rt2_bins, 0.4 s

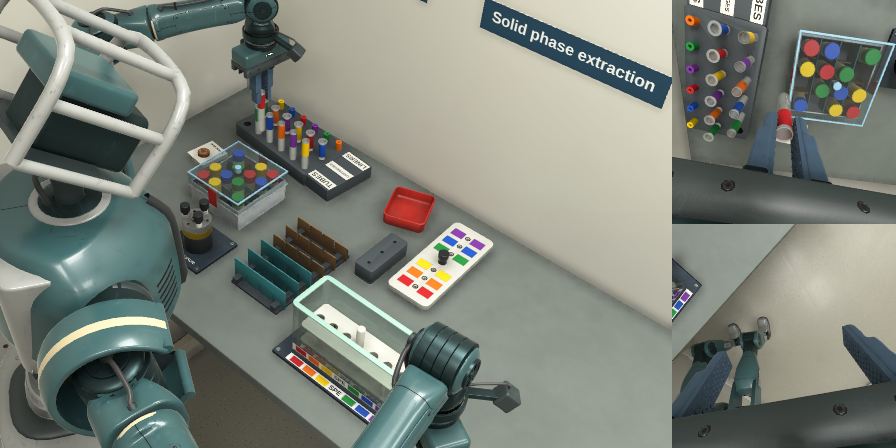R 381 -380 277, 0 0 -100, 0 -100 0, 110. L 414 515 220, 1 2 -100, -90 -43 -2, 15. Base. Camera 59 -855 1188, 27 68 -68, 95 -32 6

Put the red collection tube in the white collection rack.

0 128 128 128 128 128 128 0 124 53 133 127 128 131 231 128 128 128
